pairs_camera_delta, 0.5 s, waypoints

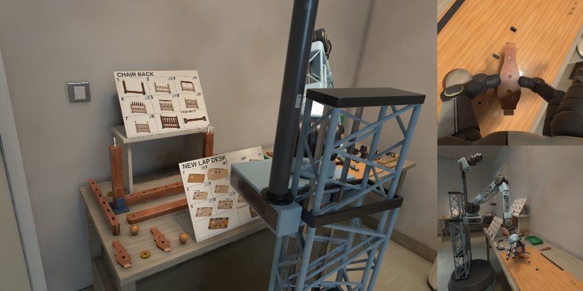R 652 102 1679, 27 65 71, 88 13 -45, 32, tips 0 -30 159, 30 126 155, 0 26 160, -30 129 153. Base. Camera 1469, 6 -93 -35

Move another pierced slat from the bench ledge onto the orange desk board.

position x=+43 y=+41 z=+31 rotation rx=+2.5 ry=+5.7 rz=+2.2 grip=-14 thumb thumb_x=+0 thumb_y=+11 thumb_z=-5 index index_x=+0 index_y=+0 index_z=+0 middle middle_x=+0 middle_y=-17 middle_z=-8 ring ring_x=+0 ring_y=+0 ring_z=+0
